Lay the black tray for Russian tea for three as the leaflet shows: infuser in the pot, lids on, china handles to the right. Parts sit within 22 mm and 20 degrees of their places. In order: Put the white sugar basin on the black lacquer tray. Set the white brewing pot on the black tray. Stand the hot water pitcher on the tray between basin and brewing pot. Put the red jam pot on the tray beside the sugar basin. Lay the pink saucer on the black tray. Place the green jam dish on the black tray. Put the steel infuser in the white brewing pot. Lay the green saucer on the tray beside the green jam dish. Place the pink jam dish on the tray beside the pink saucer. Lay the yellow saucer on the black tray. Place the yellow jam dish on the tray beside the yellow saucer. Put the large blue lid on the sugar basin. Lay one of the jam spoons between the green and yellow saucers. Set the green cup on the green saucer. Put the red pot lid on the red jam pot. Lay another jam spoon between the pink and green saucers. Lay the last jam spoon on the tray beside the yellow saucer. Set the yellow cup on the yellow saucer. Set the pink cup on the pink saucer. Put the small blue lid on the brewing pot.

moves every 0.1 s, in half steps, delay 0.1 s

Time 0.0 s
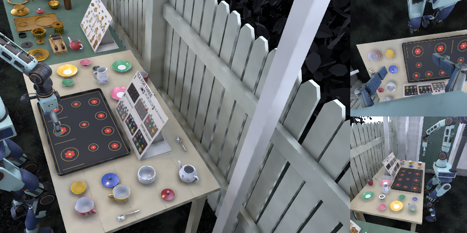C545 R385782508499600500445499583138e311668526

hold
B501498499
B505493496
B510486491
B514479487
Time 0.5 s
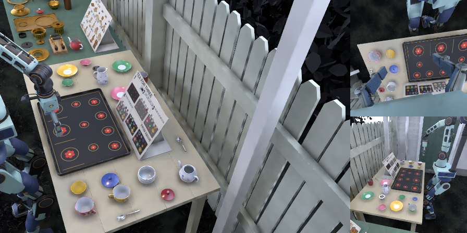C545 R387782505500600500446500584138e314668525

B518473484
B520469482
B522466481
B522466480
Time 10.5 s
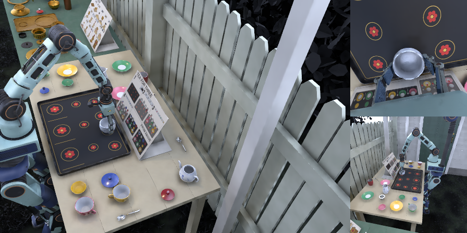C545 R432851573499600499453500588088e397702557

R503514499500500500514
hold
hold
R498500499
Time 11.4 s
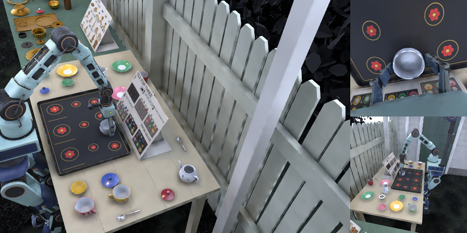C545 R432852573499600499453500588102e397703557

R502456496
R505442489
R515442469501502498500
R526452446502504496510
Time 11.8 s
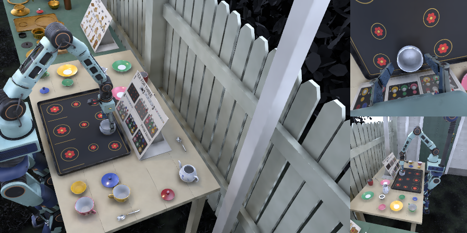C545 R433841570500600500453500588102e393695552

R543460421503506495500
R553464401503508495500
R559468388503510493500
R560472385503512490500
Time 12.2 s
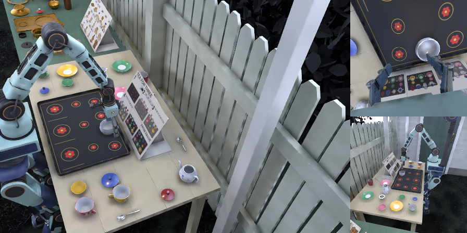C545 R444833550504600502458500591112e394689538

R562476386503512488500
R566480387503512488500
R573486391503514488500
R582490395503514488500
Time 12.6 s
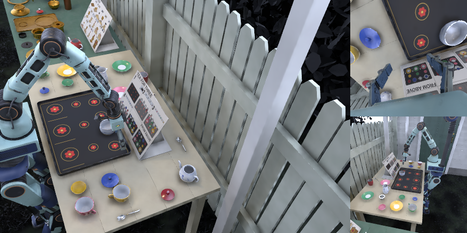C545 R459828526513599505467500594112e398688522

R591494409502514487500
R603498421502514487500
R613502442503514486500
R626504457503514486500
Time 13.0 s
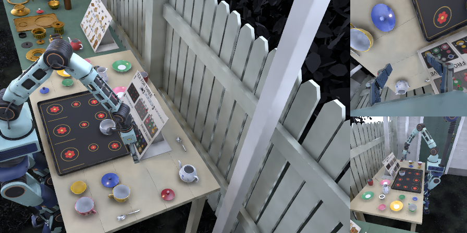C545 R481828509522597505477500597112e407694512

R628506475503514486500
R632510484501514485500
R631514492500512487500
R631516497502512487500
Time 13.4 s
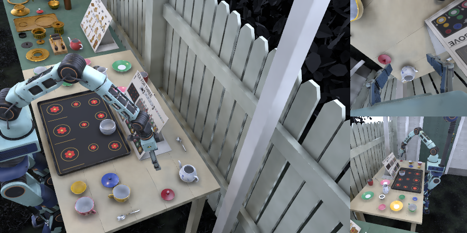C545 R508830504531595504487500599112e419709511

R629516496502512487500
R620518496500510487500
R605516495499506488500
R581514493500504491500
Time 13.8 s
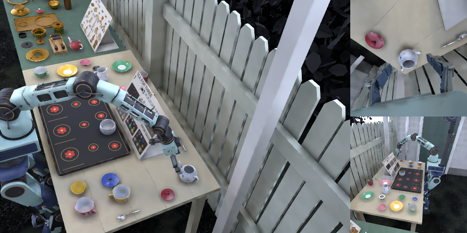C545 R534834503537593502494501600112e429731511

R555508491501504494500
R535506492
R517502497
hold
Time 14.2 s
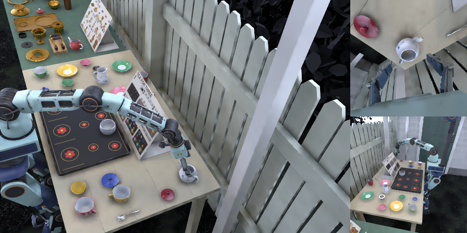C545 R542835501539592501495500600112e432743509

hold
hold
hold
hold
R499500502
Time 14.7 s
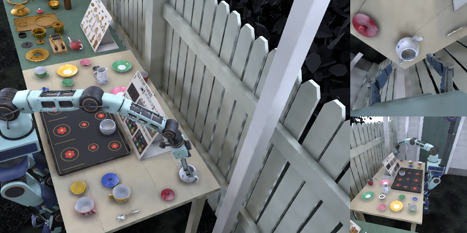C545 R542835501540592501495500600112e432743509

hold
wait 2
R501510503
R503520504
R503538504
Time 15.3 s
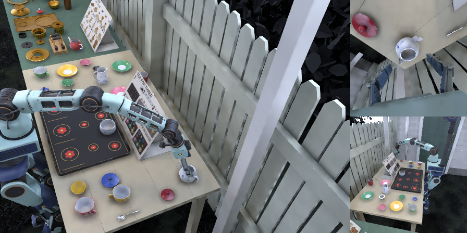C545 R542835501540592501495500600112e432743509

R504548502501500498488
R500556500
R500552500
R500544500
